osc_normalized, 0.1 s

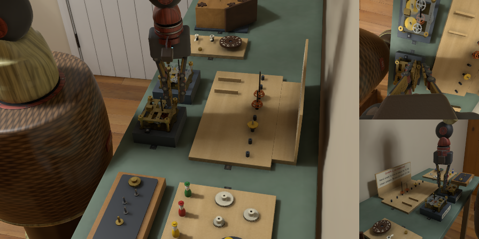R 382 37 75, -1 0 -100, 100 6 -1, 16. Camera 499 -851 744, -10 76 -64, 100 6 -8

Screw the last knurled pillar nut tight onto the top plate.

[0.000, 0.000, 0.000, -0.004, 0.001, 0.161, 0.89]
